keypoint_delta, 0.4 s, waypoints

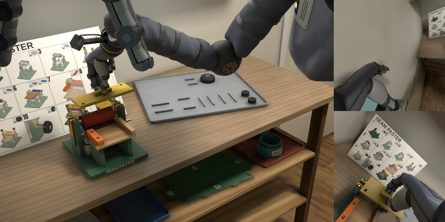R -188 434 919, 0 100 0, -62 0 79, 8, tips 15 35 124, 23 59 125, 6 58 125, -10 43 56, -22 41 51. L -82 105 286, 0 100 0, 99 0 -12, 96, tips 15 12 123, 21 -106 124, 4 -106 125, -13 -107 122, -28 -104 102. Base. Camera 619, -2 48 88, 100 4 0

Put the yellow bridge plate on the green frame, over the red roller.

R479514493493501507506501495t502523491i498489496m500489495r500500500l501499501 L501500500 B500500500
